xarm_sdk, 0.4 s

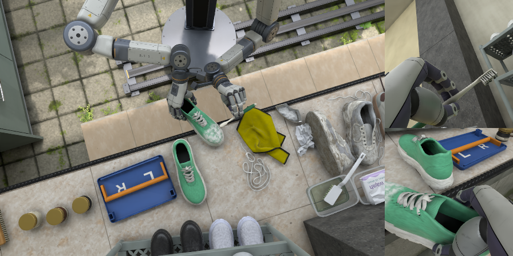R 545 -30 41, 28 42 -86, 83 -55 0, 57, tips 15 12 125, 21 85 126, 4 85 125, -13 83 121, -27 83 109. L 568 149 103, 91 41 -9, 0 -20 -98, 6, tips 15 -34 125, 24 -55 126, 7 -54 124, -10 -43 56, -22 -42 51. Base. Camera 752 -11 1066, -13 0 -99, -5 100 0
right.set_servo_cartesian([544.9, -29.6, 40.5, -179.9, -30.3, 56.5])
right.set_gripper_position(508)
right.move_thumb(15.1, 12.5, 124.6)
right.move_index(20.7, 85.1, 125.6)
right.move_middle(4.2, 84.6, 125.4)
right.move_ring(-12.7, 82.7, 120.6)
right.move_little(-27.0, 82.6, 109.1)
left.set_servo_cartesian([568.0, 149.2, 102.9, -95.1, -10.5, -64.8])
left.set_gripper_position(54)
left.move_thumb(14.5, -33.7, 124.5)
left.move_index(23.6, -55.5, 125.5)
left.move_middle(6.6, -54.1, 123.7)
left.move_ring(-9.9, -43.0, 56.2)
left.move_little(-22.0, -42.1, 50.9)
base.move(0.0, 0.0, 0.0)

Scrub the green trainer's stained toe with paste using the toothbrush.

right.set_servo_cartesian([544.8, -29.1, 40.6, -180.1, -30.0, 56.7])
right.set_gripper_position(375)
right.move_thumb(14.1, 40.5, 118.6)
right.move_index(20.9, 70.7, 124.8)
right.move_middle(4.7, 76.5, 124.4)
right.move_ring(-12.4, 77.8, 119.8)
right.move_little(-27.1, 82.5, 109.1)
left.set_servo_cartesian([561.5, 157.3, 105.9, -95.0, -10.4, -64.8])
left.set_gripper_position(0)
left.move_thumb(15.0, -41.8, 122.4)
left.move_index(22.8, -52.0, 124.1)
left.move_middle(6.0, -50.6, 122.3)
left.move_ring(-10.1, -43.1, 56.2)
left.move_little(-21.7, -42.2, 50.9)
